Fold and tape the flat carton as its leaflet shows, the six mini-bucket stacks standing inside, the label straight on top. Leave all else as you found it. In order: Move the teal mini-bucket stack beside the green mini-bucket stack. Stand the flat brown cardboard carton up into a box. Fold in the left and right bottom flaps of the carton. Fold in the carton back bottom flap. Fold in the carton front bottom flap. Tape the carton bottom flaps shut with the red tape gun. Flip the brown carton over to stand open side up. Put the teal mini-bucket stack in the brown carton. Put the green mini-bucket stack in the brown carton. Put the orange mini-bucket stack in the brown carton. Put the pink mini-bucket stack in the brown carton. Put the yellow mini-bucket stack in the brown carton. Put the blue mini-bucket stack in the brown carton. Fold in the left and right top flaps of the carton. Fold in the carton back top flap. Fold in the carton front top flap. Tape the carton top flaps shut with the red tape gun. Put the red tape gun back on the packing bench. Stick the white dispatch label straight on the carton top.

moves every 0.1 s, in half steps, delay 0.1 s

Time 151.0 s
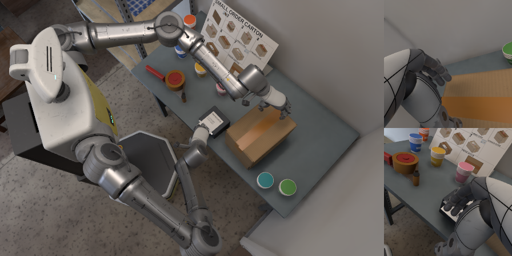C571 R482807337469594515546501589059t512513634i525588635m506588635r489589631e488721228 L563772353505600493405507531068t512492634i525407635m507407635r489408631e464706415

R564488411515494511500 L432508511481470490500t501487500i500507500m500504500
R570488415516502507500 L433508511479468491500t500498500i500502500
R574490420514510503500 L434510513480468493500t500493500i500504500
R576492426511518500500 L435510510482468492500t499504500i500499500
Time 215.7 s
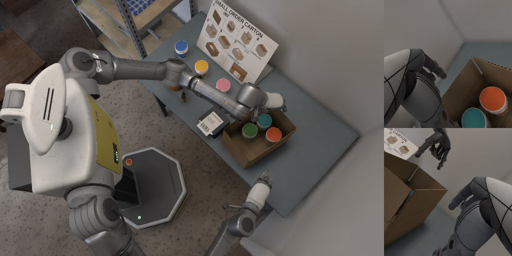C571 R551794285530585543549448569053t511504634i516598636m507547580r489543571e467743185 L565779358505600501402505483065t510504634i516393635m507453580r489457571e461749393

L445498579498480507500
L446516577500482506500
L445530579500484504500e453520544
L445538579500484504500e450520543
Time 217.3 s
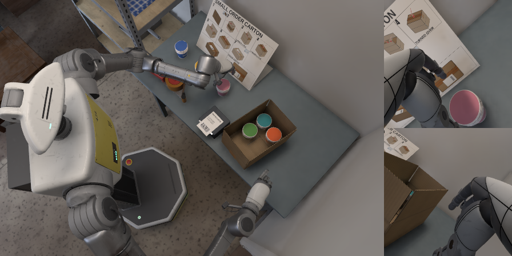C571 R551794285530585543549448569053t511504634i516598636m507547580r489543571e467743185 L519807414495600496420493441065t510504634i516393635m507453580r489457571e415766420

hold
hold
hold
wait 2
L499498498
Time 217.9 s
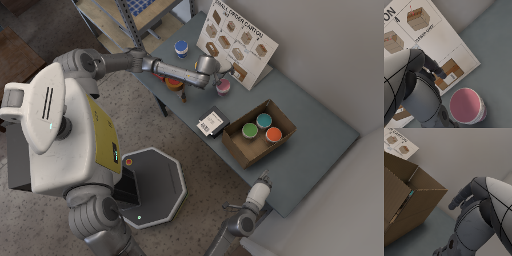C571 R551794285530585543549448569053t511504634i516598636m507547580r489543571e467743185 L519807414494600496420493441065t510504634i516393635m507453580r489457571e414766420

hold
hold
hold
L498516501
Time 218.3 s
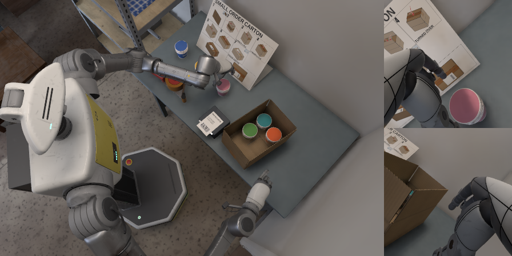C571 R551794285530585543549448569053t511504634i516598636m507547580r489543571e467743185 L519807414494600496420493441065t510504634i516393635m507453580r489457571e414766420

L497534499
L497548499
L498550501
L498548501
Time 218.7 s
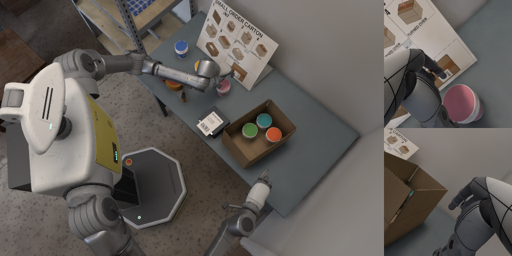C571 R551794285530585543549448569053t511504634i516598636m507547580r489543571e467743185 L519815414494600496420493441065t510504634i516393635m507453580r489457571e414768418

L497542499
L497532499e504504494
L498522501
L497512503
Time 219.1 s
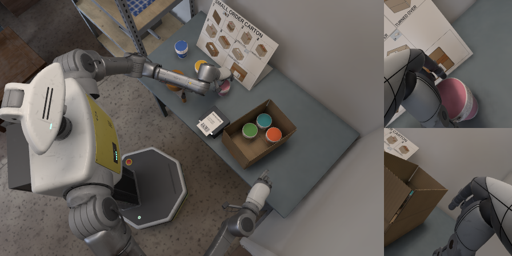C571 R551794285530585543549448569053t511504634i516598636m507547580r489543571e467743185 L519824414494600496420493441065t510504634i516393635m507453580r489457571e413769416

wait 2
Lt500499500i500502500
Lt501495500i500506500
Lt501492500i500509500
Lt502490500i500510500
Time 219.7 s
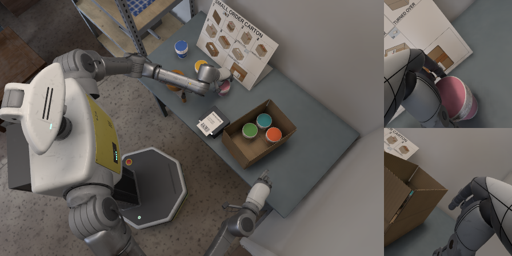C571 R551794285530585543549448569053t511504634i516598636m507547580r489543571e467743185 L519825414494600496420493441062t510503634i516396635m507453580r489457571e413770415

Lt502490500i500510500
L497498499t502489500i500505500
Lt501496500i500505500
Lt500499500i500503500
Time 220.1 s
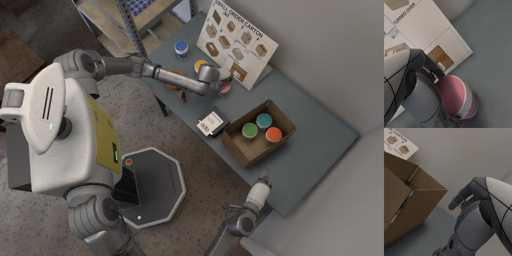C571 R551794285530585543549448569053t511504634i516598636m507547580r489543571e467743185 L519825414494600496420493441046t512492634i516407635m507453580r489457571e413770415

Lt500496500i501509500m500500498r500500498
Lt500490500i501512500m500500496r500500497
L498496501t500488500r500500497
L498480501t500487500i500511500m500500497r500500497
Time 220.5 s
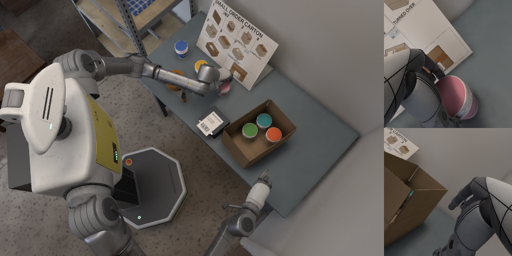C571 R551794285530585543549448569053t511504634i516598636m507547580r489543571e467743185 L519825414494600496420493441045t512492634i517409635m507453578r489457570e413770415

L498460501t500487499m500500497r500500497
L501440497t500488499i500512499m500500497r500500497
L505426490t500489499m500500497r500500497
L511420474t500489499m500500497r500499497
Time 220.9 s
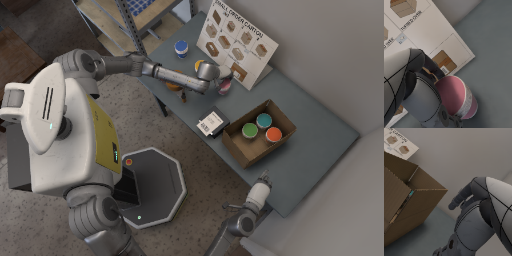C571 R551794285530585543549448569053t511504634i516598636m507547580r489543571e467743185 L519818413495600496420493441043t512490634i516408636m507453574r489456566e413768417

L521422460t500488500m500500497r500499497e546486497
L529424446501500502500t500488500m500500497r500499497e560484488
L534428438t500488500m500500497
L534428433t500488500m500499498r500499498
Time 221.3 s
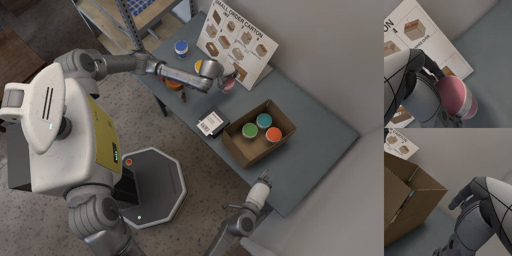C571 R551794285530585543549448569053t511504634i516598636m507547580r489543571e467743185 L523801406495600496420494440044t512491634i516409635m507453571r489455562e421766417

L532428434t500488500m500499498
L532428434t500488500m500499499r500498499
L533428436500502500500t500488499m500499499
L533428436t500488499
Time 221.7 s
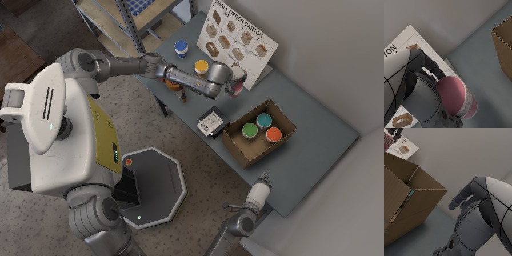C571 R551794285530585543549448569053t511504634i516598636m507547580r489543571e467743185 L531786391494600497420493440044t512491634i516409635m507452568r489454560e435763410

L533430436t500488499e570468464
L532434434t500488500e568464461
L532440432500504500500t499488500e564464456
L531450424500514500500t499488500e556468457
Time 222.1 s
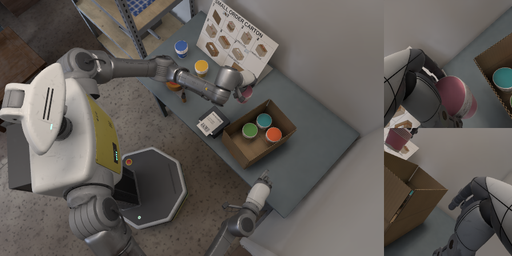C571 R551794285530585543549448569053t511504634i516598636m507547580r489543571e467743185 L539772377494600497420493441045t512491634i516409635m507451568r489453560e450757402

L531464419500524500500t499488499e549470460
L533478414500530500500t499488499i501511500e541472463
L535490412497532499500t499488499e537476462
L535506412497532499500t499488499e535470474
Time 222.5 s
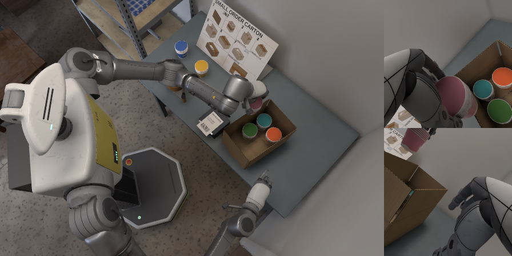C571 R551794285530585543549448569053t511504634i516598636m507547580r489543571e467743185 L547764360493600498411493454045t512491634i516409635m507451568r489453560e460751393

L534518416499530498500t499488499e532466483
L531520435499524498500t499489499e526472484
L521516455497518499500t499489499e519480488
L508508477t499489499e509486496
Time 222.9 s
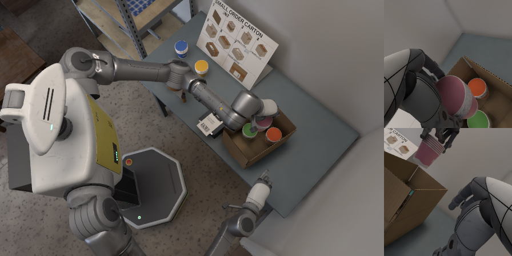C571 R551794285530585543549448569053t511504634i516598636m507547580r489543571e467743185 L555767342492600500404493474044t512490634i516409636m507451568r489453560e467744388

L500502496t499489500
Lt499489500
Lt499489500
Lt499488499
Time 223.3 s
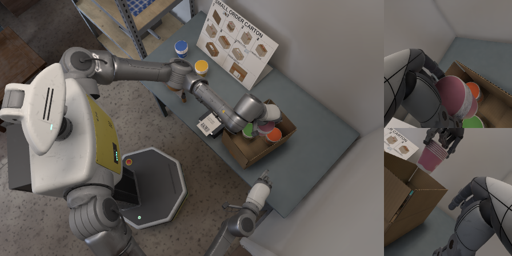C571 R551794285530585543549448569053t511504634i516598636m507547580r489543571e467743185 L556768339493600499403493478045t512491634i516409636m507451568r489453560e468743387

Lt499488499
L499508498t499488499
L502526493t499488499
L505552485t499488499
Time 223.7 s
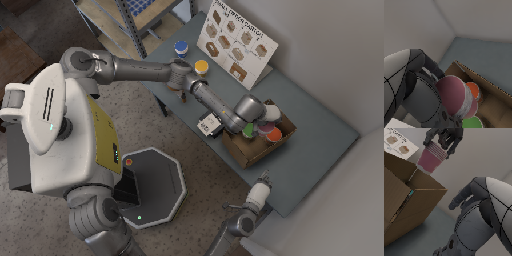C571 R551794285530585543549448569053t511504634i516598636m507547580r489543571e467743185 L557770339493600499403493478044t512491634i516409636m507451568r489453560e468743387

L509574479t499489500
L511590479t499489500
L509596484t499489500
L504594488t499488499e489520476
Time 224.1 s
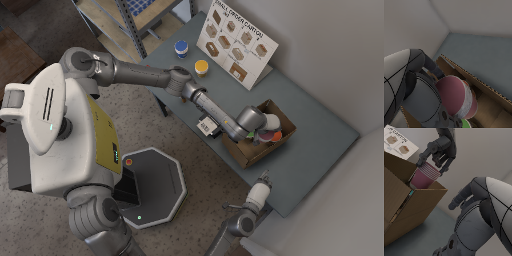C571 R551794285530585543549448569053t511504634i516598636m507547580r489543571e467743185 L559787334492600499403492478045t512491634i516409636m507451568r489453560e467747382

L500590494t499488499
L499584496t499488499
L497576499t499488499
L496572500t499488499
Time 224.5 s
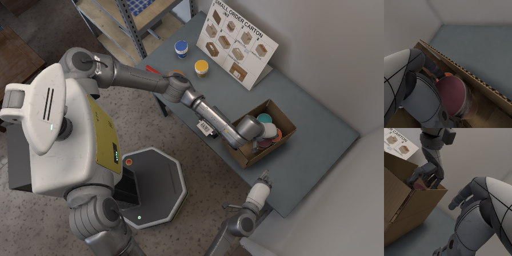C571 R551794285530585543549448569053t511504634i516598636m507547580r489543571e467743185 L560806333492600500403492478044t512491634i516409636m507451568r489453560e464751377

L496568501t499488499
L497556503t499489500
L496542501t499489500
L496530501t499489500
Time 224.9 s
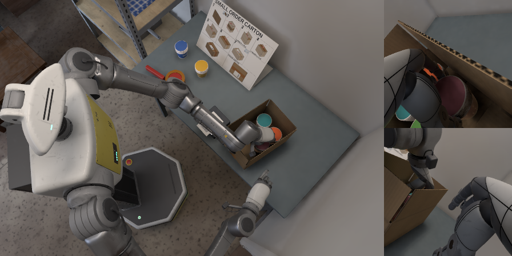C571 R551794285530585543549448569053t511504634i516598636m507547580r489543571e467743185 L560820333492600499403493478045t512491634i516409636m507451568r489453560e462754372

L496520501t499488499
L496510501t499494500i500506500
Lt500500499i500501500
Lt500501500i500499500
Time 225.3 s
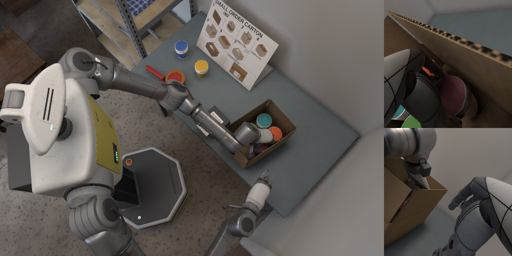C571 R551794285530585543549448569053t511504634i516598636m507547580r489543571e467743185 L560824333493600499403493478045t512491634i516409636m507451568r489453560e461755370

hold
Lt500500501i500499500
Lt500501500i500499500
Lt499503500i500496500
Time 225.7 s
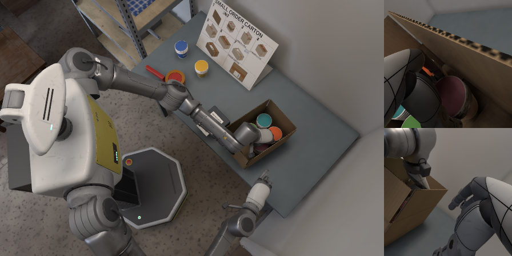C571 R551794285530585543549448569053t511504634i516598636m507547580r489543571e467743185 L560824333493600499403493478048t511493634i516407636m507451568r489453560e461755370

Li500496500
Li500497500
Lt500499500
Lt500499500
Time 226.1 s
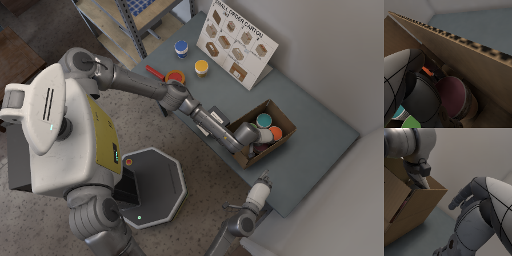C571 R551794285530585543549448569053t511504634i516598636m507547580r489543571e467743185 L560824333493600499403493478052t511496634i516403636m507451568r489453560e461755370

Li500501500
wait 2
L498484501
L498468501
L496448501e510488522
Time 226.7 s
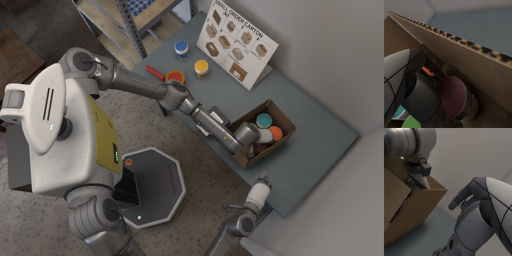C571 R551794285530585543549448569053t511504634i516598636m507547580r489543571e467743185 L560823333493600499403493478051t511495634i516404636m507451568r489453560e461755370

L494432502
L496414506t500501500i500498500m500501505r500502505
L496400506m500502508r500503507
L495392508m500501509r500502508
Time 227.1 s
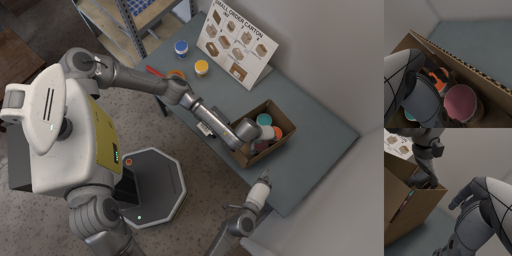C571 R551794285530585543549448569053t511504634i516598636m507547580r489543571e467743185 L560809333494600499403494478051t511495634i516404636m507452568r489454561e463753376

L494394507m500500507r500501506e522468524
L494412507m500500505
L495434508t500503500i500497500r500501503
L487456522t499506500i500494500
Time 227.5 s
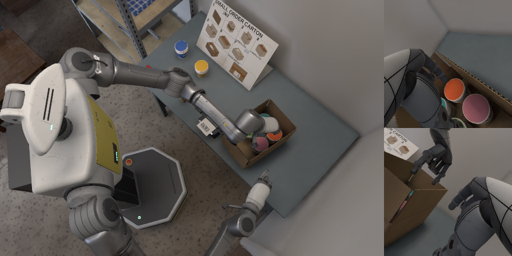C571 R551794285530585543549448569053t511504634i516598636m507547580r489543571e467743185 L559788334494600499403494478052t511496634i516403636m507453578r489456570e466748382

L478468538501498502500t499508500i500491500r500500501
L466470562499494503500
L456468581499492503500
L451470590499492503500t500501500e469506565
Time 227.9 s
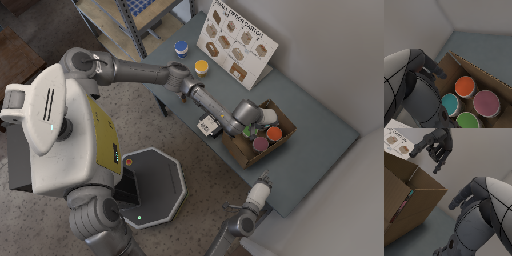C571 R551794285530585543549448569053t511504634i516598636m507547580r489543571e467743185 L555781342493600499403493476064t510503634i516393636m507453580r489457571e464749389

L451480590500490504500e467504564
L448496588498486507500
L448510588498482507500
L447518589498480507500
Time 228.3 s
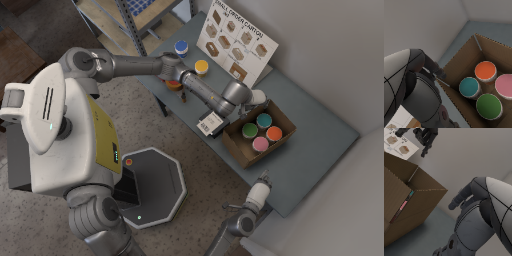C571 R551794285530585543549448569053t511504634i516598636m507547580r489543571e467743185 L545777361491600497406491468065t510504634i516393636m507453580r489456571e455751403

L445522590499478509500
L444526588499478509500
L446528587498480507500e446512544
L444530588500482506500e443508548
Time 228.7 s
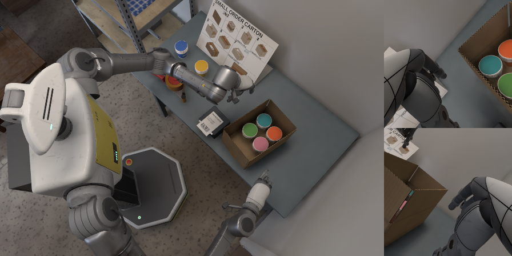C571 R551794285530585543549448569053t511504634i516598636m507547580r489543571e467743185 L533781379487599494412486454065t510504634i516393636m507453580r489456571e443756412

L444532588500484504500
L445534585500486504500
L444534584500486504500
L444534584500486504500
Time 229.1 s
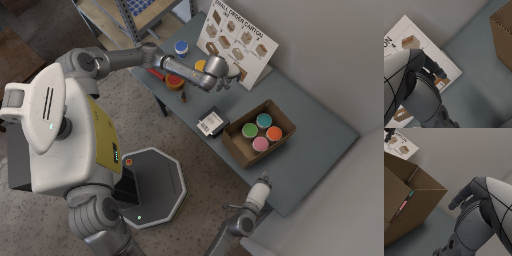C571 R551794285530585543549448569053t511504634i516598636m507547580r489543571e467743185 L522788397485598491419482444065t510504634i516393636m507453580r489456571e429758421

L446534583500488504500
L444534584500488504500e442496533
L444534584500486504500e441492531
L444534584500486504500e444494526
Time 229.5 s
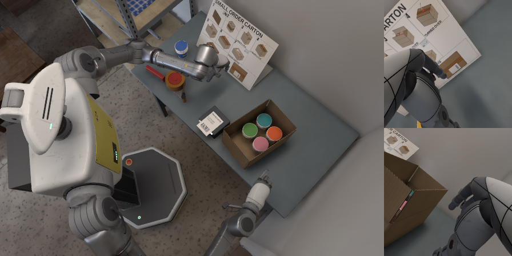C571 R551794285530585543549448569053t511504634i516598636m507547580r489543571e467743185 L510796415482598489425479437065t510504634i516393636m507453580r489456571e415759428

L446534583500486504500e447494523
L446534583499486503500e448492522
L447532580499486503500
L455526567499490503500
